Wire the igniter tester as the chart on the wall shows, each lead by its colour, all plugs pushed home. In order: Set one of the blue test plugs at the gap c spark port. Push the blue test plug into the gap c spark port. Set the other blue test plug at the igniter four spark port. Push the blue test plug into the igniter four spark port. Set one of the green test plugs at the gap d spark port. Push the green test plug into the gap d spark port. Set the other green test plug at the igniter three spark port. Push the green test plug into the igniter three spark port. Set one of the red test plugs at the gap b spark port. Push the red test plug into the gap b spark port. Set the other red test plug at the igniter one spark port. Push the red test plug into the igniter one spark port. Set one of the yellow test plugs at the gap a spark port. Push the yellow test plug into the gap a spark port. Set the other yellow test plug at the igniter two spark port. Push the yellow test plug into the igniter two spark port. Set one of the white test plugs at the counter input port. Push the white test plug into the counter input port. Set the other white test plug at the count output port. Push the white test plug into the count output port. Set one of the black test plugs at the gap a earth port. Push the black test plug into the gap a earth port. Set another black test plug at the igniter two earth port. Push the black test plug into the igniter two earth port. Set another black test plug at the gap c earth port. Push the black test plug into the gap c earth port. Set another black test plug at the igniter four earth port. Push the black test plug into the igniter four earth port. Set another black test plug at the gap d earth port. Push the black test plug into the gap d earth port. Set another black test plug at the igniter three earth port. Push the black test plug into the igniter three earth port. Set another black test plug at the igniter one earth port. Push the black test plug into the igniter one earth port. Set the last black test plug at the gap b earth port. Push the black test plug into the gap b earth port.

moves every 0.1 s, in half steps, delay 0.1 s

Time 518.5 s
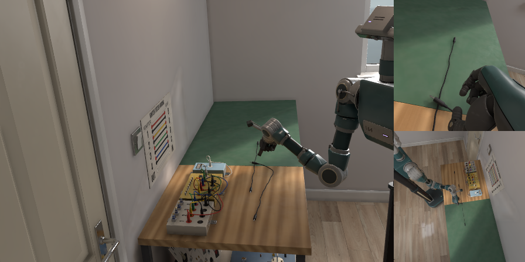C520 R560690685468594515541500591010t517529606i517565607m506543574r490541566l478539560e621682603

R484544519507508519500e524504506
R485544516510508520500e535506515
R488542513509506518500e531504514
R489538511506506515500e523504515
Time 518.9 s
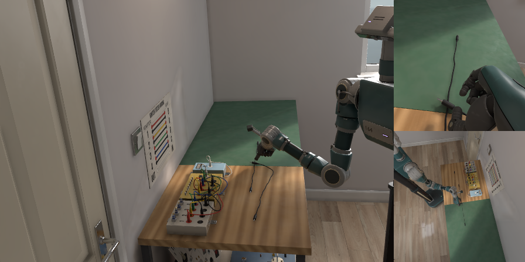C520 R555700690457587522546500589010t517529606i517565607m506543574r490541566l478539560e627682605

R492532507e518502521
R496526506e515502522
R499520503e509500514
R502516499
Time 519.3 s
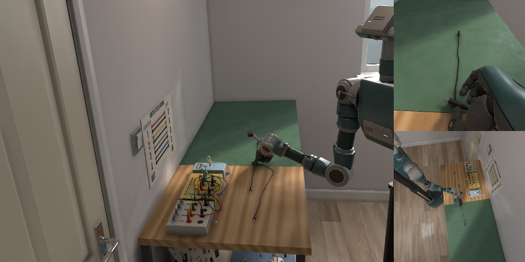C520 R553706691454586524548501588010t517529606i517565607m506543574r490541566l478539560e630683608

hold
R502502499
R502500499
hold
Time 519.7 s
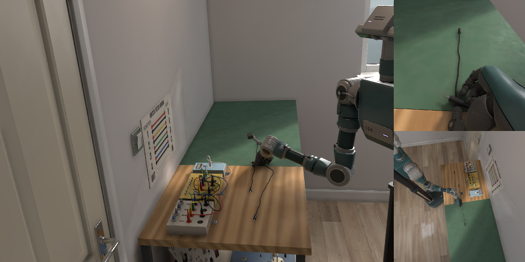C520 R553707691454586524548501588010t518529606i517565607m506543574r490541566l478539560e630683608

Rt500501500
hold
hold
Rt499503500i500498500
Rt500505500i501495500
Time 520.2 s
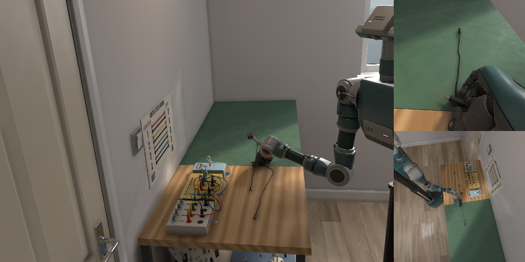C520 R553707691454586524548501588010t518529606i518565607m506543574r490541566l478539560e630683608

hold
Ri501495500
Ri500495500
Ri500495500
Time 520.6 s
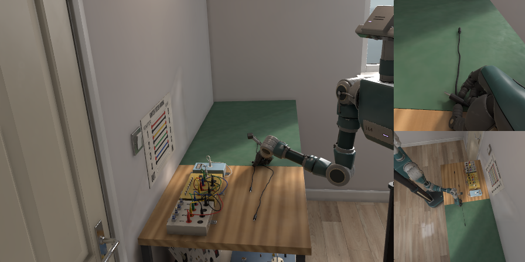C520 R553707691454586524548501588003t518533606i519559608m506543574r490541566l478539560e630683608

Rt499502500i500495500
Rt499500500i500499500
Rt500503498i501497498m500500499r500500499l501500499
Rt500506497i501494497m500500497r500500497l501500497
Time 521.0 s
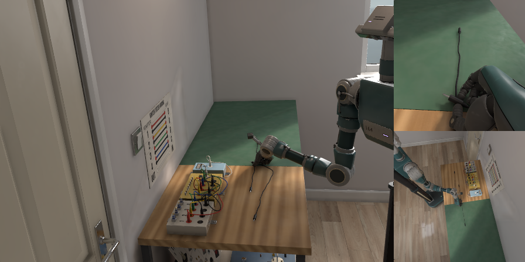C520 R553707691454586524548501588002t518533606i519557608m506543574r490541566l479539560e630683608

Rt500507497i501493497
Rm500500497r500500497l501500497
Rm500500497r500500497l501501497
Rt501507497m500500497
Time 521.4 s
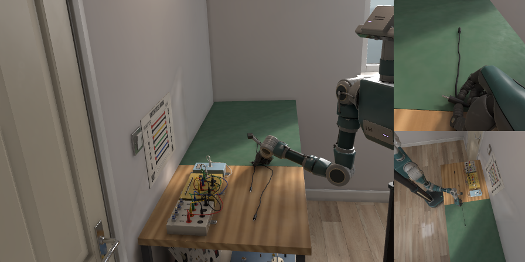C520 R553707691454586524548501588000t517534606i519555608m506544570r490540562l479539555e630683608

Ri501494497m500500497r500500497l500500498
R502498499t501508497i501493497m500500497r500501497l500500498
R502490499i502493496m500500497l500500498
R501480497i502492496m500500497r500501497l500501498
R499468496t501508496m500500497
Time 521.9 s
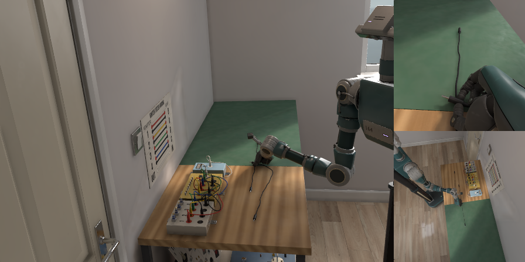C520 R553705691454586524548501588000t517535606i520555608m506544565r490541558l479540553e630683608

R498458494501496497500m500501498r500501498l500501499
R495450493498486490500m500501498l500501499e493500526
R494446489496476482500e499498549
R492448484494470479500e498496556
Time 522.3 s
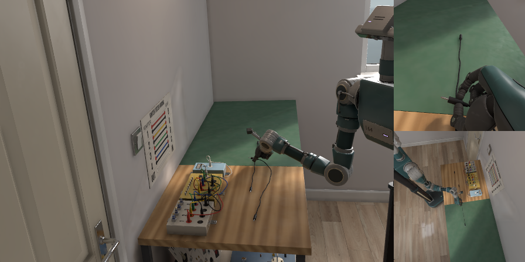C520 R553697690457588520542499591000t517535606i520555608m506545563r490542556l478541551e629683613

R489452481493468477500
R487458477492468478500
R485460478492468479500
R485466476496468478500
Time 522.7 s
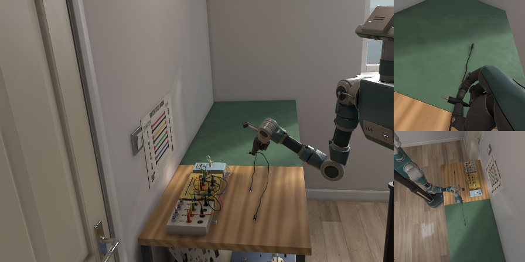C520 R550687685470595506518499598000t517535606i520555608m506545563r490542556l478541551e626681621

R484470474498468477500
R483474472500468477500
R483476472501468478500
R481480473502468478500e484486538
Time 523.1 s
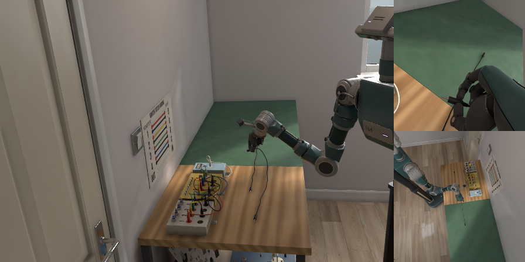C520 R547683680484599501497499600000t517535606i520555608m506545563r490542556l478541551e622679628

R481482473502468478500
R484484474502468478500
R483484472502468478500
R483484472507470478500
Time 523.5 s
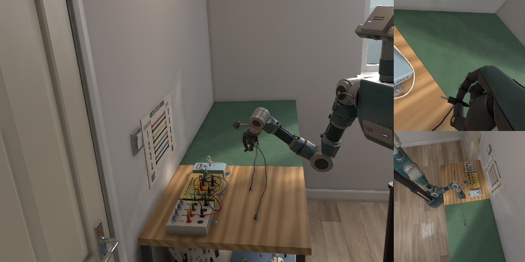C520 R543679675500600501474499597000t517535606i520555608m506545563r490542556l478541551e618676635

R481486473509470479500
R481488473510468481500
R481488473512468481500
R483490472512468481500
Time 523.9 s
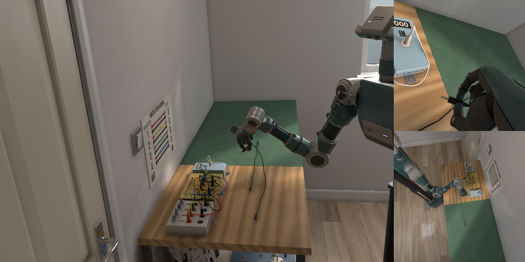C520 R539676669516598511450498587000t517535606i520555608m506545563r490542556l478541551e615673639

R482490470512468481500
R481490471513468482500
R481492473513468482500
R481492473515470484500
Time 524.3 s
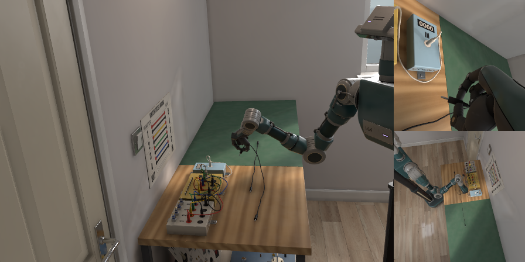C520 R536675665525594523434499575000t517535606i520555608m506545563r490542556l478541551e611670643

R481492473519470487500
R479492474519468489500
R481494471519468487500e491484522
R481494471519468487500
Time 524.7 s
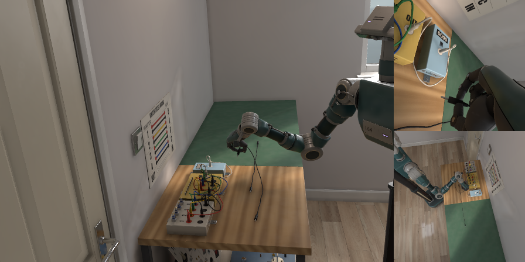C520 R530673659527586543417498556000t517535606i520555608m506545563r490542556l478541551e609668647

R479496472519468489500
R479496472520468490500
R479494474521470492500
R478494474521470494500
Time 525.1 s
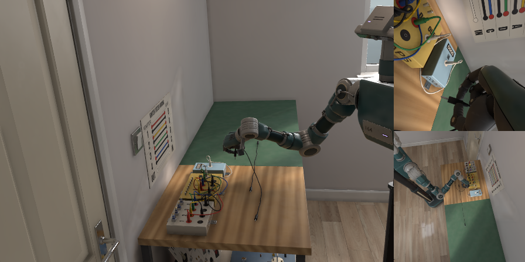C520 R525672655522576561407499535000t517535606i520555608m506545563r490542556l478541551e607665650

R477496472522468496500
R475498473522468496500
R475498473522468496500
R473498474522468496500
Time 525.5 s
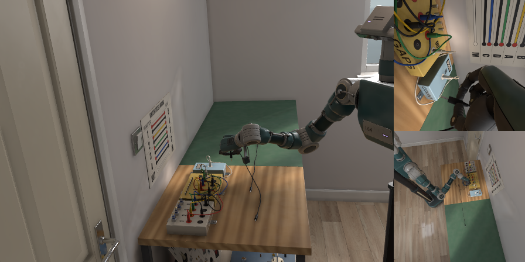C520 R519671650509564576401498513000t517535606i520555608m506545563r490542556l478541551e606662652

R471500473523468498500
R469502473522468502500
R469502473521468505500
R467504474522468507500
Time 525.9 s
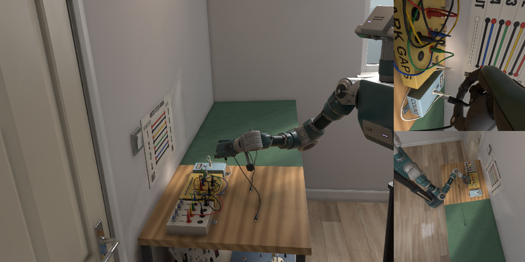C520 R512671646493552585400498493000t517535606i520555608m506545563r490542556l478541551e605660655

R465506475522468509500
R461512476522468509500
R463518475520470508500
R470528481517476504500
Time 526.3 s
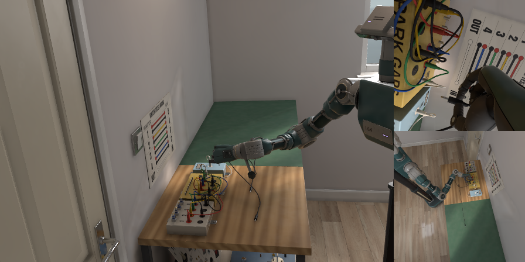C520 R503672641471537588405496471000t517535606i520555608m506545563r490542556l478541551e605659656

R481534488510484503500
R493532492505492502500
R500524496
R504514499
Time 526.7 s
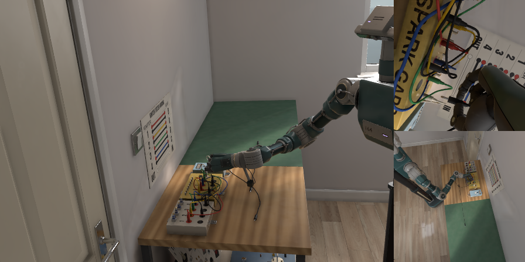C520 R499679638462530587408497461000t517535606i520555608m506545563r490542556l478541551e605660656

hold
hold
hold
hold
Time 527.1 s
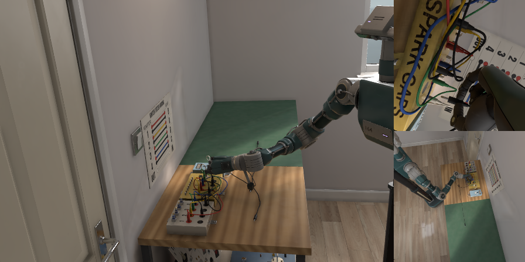C520 R499680639462531587408497461000t517535606i520555608m506545563r490542556l478541551e605660656

hold
R502496499
hold
hold
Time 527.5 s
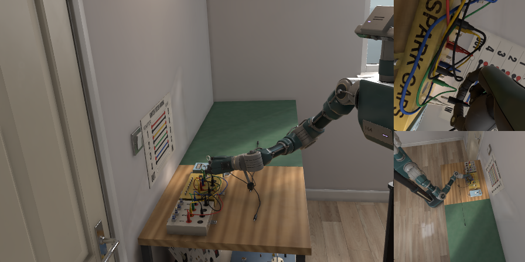C520 R499680639462531587408497461000t517535606i520555608m506545563r490542556l478541551e605660656

hold
R502498499
hold
R501504497500500504500
R503518497496500512500e506504498
R505528496496500512500
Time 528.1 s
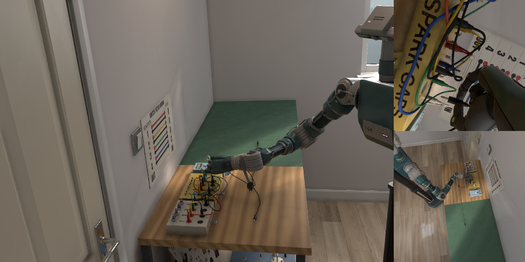C520 R499681639461530587408493461000t517535606i520555608m506545563r490542556l478541551e606660655

R505528496
R503522497
R501516497
R502512499
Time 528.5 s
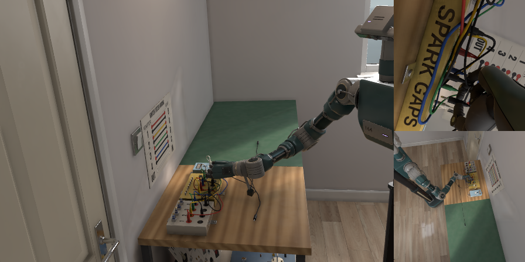C520 R499687638460530587408490461000t517535606i520555608m506545563r490542556l478541551e607662654

R502510499
hold
R504504499
hold
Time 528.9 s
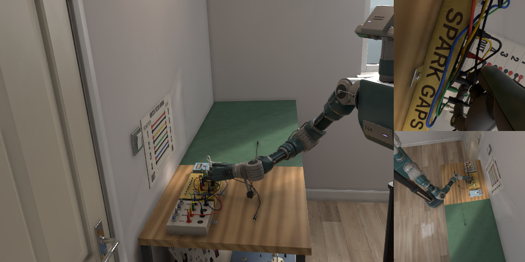C520 R499688638460530587408490461000t517535606i520555608m506545563r490542556l478541551e607662653

hold
R502500499
hold
hold
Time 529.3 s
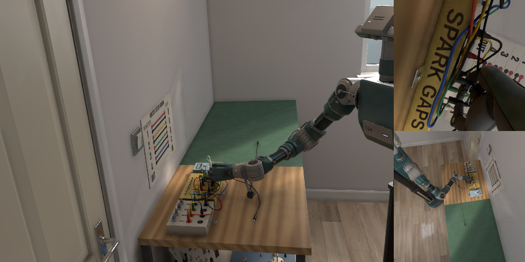C520 R499688638460530587408490461000t517535606i520555608m506545563r490542556l478541551e607662653

Rt502513493i501488492m500500501
Rt503518489i502483488
R504502499498500501500t503519489r500501500
R504506499496498500500m500500499
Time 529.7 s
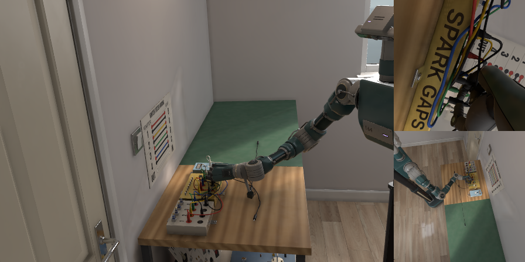C520 R499688638460531587408490462000t517535606i519555608m506545564r490542556l478541551e607662653

R502510499495498498500
R502510499i504482488
R501510497497500499500
R501510497497500499500
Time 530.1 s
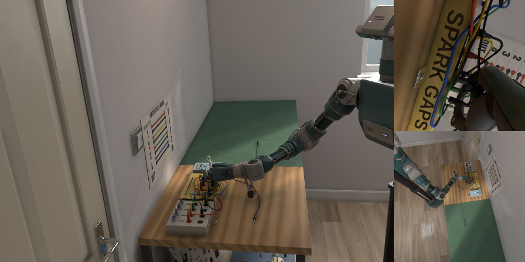C520 R499690638460533585408490461000t517535606i519555609m506545563r490543556l478541551e607662654

hold
hold
hold
R504500499t504518489i504484488m500500501
R504494499t503510495i502492494m500498503r500499502l500499501
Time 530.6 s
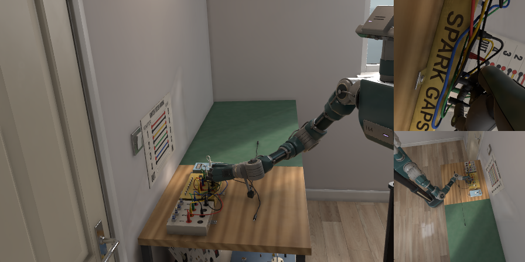C520 R499690638460535585408490461000t516535606i519555609m507545563r490543556l478541551e607662654

R501492497t501501499i500502498m500500506r500498506l501499505
R501492497t500498500i499506499m500499506r500498508l501498508
R504488499501500497500i499507499m500500508
R503484501504500492500t500497500i499506500r500499504
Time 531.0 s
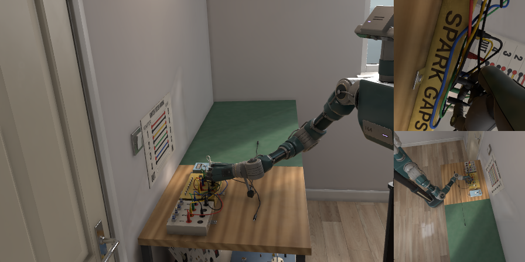C520 R499689638460535585408490461002t517534606i518558607m507544569r490541563l479539557e607662654

R501482502503500490500t500499500i499502500m499500505
R501484502503500490500i500499500
R501488502502500493500m500500501
Ri500499500
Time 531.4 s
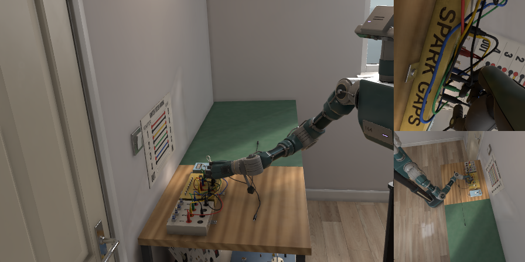C520 R499686639463536586408498461004t517533606i518562607m506543575r490540566l479539559e606660655

Rm500500499
Rt500502500i500498500
Rt500504500i500495500
Rt500504500
Rt500503500i500495500
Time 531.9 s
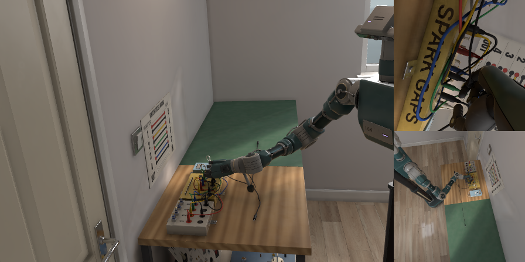C520 R499686639463536586408498461001t517535606i518559608m506543574r490540566l479539559e605660655

Ri500495500
Ri500495500
Rt500498500i500499500
Rt501506496i502493495m500500499r500501499l500500499
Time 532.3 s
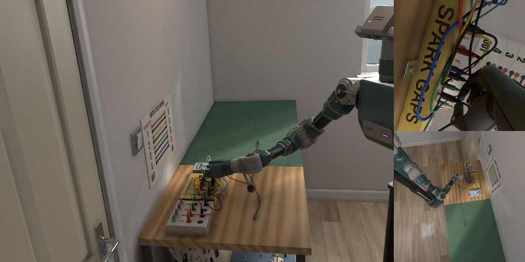C520 R499686639463536586408498461000t517536607i519555609m506543574r490540566l479539559e606660655

Rt502514492i503486491m500500497r500500497l500500497
Rt503519489i504483488
Ri503484489m500500497r500500497
R504498499m500500497r500500497l501501498
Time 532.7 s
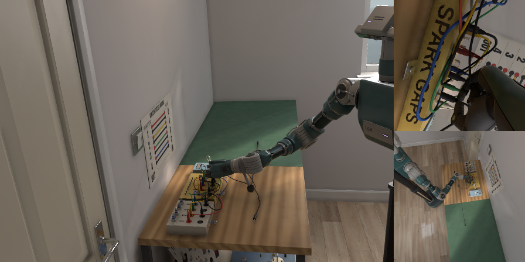C520 R499686639463536586408498461000t517538605i519553607m506543571r491540563l479539556e605660655

Rm500500497l501501498
Rm500500497r500500497l501501498
Rm500500497l500500498
Rm500500497r499500497l500500498
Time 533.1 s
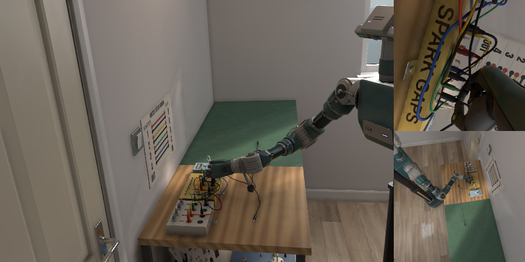C520 R499686639463536586408498461000t518538605i519553607m506543567r491540559l479540554e606660655

R504504499
R504510499m500501498r500501498l500501498
R504516499
R504518499
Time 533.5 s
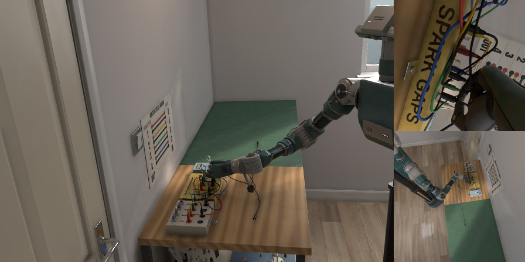C520 R499687639463536586408497461000t517539605i519553607m506544564r490541557l479541552e606660655

R504522499m500501498r499501499l500501499
R506522500
R506524500
R506528500r500502500
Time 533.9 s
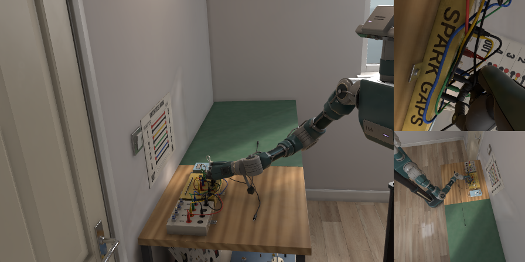C520 R499688639463536586408497461000t516539605i519553607m506545562r490541556l478542551e606661654

R506528500
hold
hold
R506520500t504514492i503486491m500500501l500500501
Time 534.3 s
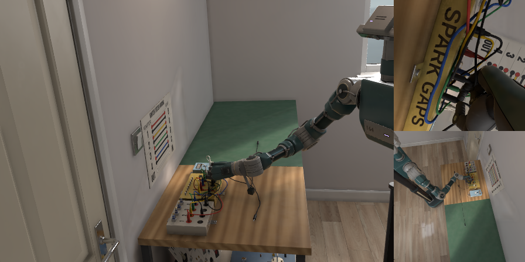C520 R499688639462536585408496461000t516539605i519553607m506545562r490543556l478542551e606661654

R506514498t503505497i501495496m500499505r500498503l500500503
R504508499t502495502i499507500m500499506r500498507l501498506
R506502498t502491502i499511501m500499506r500498508l501498507
R507492491t502490502i499511501m500500504
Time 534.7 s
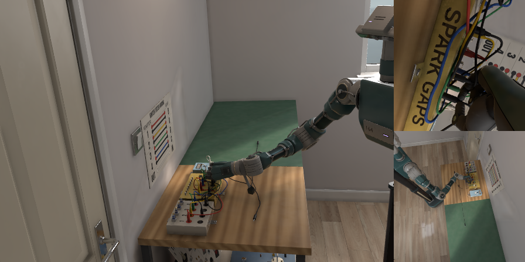C520 R499689639463537585408498461004t517533607i518561608m506544569r490541564l479540557e606661655

R510474481i499507501m500500503r500499503l500499503
R515460471t500498500i499502500m500500506r500500502
R518448468498500501500m500500505r500500501
R519438465490506495500i500499500m500500503
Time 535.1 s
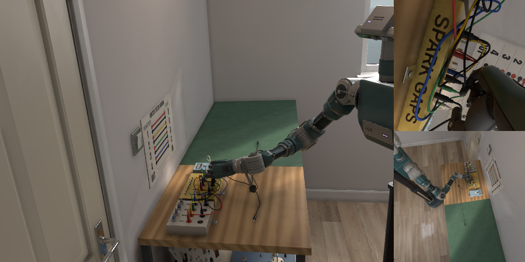C520 R502681633463538585408498461010t518529607i517565608m506544575r490540566l479539559e606661654

R520434463479512491500e473500480
R523440457472518489500e469506469
R528454455470520488500
R533468456468520488500
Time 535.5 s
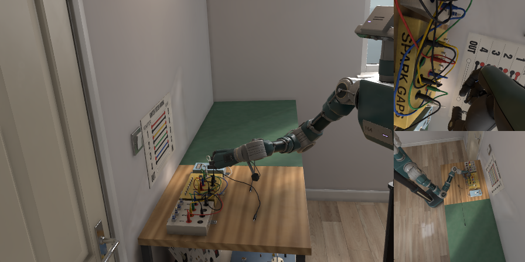C520 R506671626475554580404498472010t518529607i517565608m506544575r490540566l479539559e600662648

R534478455469518490500
R535486457467520493500
R534492460467520493500
R534494460466520494500
